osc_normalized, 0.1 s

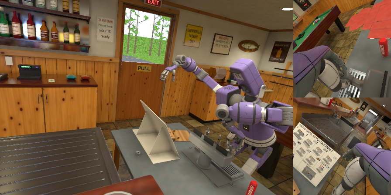R 523 -453 424, 12 7 -99, 98 12 12, 96, tips 15 -12 123, 21 106 124, 4 106 125, -13 107 122. L 464 185 181, 0 -1 -100, 75 -66 1, 23, tips 17 -25 124, 25 -63 125, 6 -62 125, -10 -43 56. Base. Camera 1318 645 670, -46 -83 -30, -89 45 12

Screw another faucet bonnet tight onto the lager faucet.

[0.000, 0.000, 0.000, 0.000, 0.000, 0.000, -1.00, 0.000, 0.000, 0.000, 0.000, 0.000, 0.000, 0.000, 0.000, 0.000, 0.000, 0.000, 0.000, 0.000, 0.000, 0.000, 0.000, 0.000, 0.000, 0.83, -0.001, 0.008, 0.005, 0.000, 0.000, 0.000, 0.000, 0.000, 0.000, 0.000, 0.000, 0.000, 0.000, 0.000, 0.000]
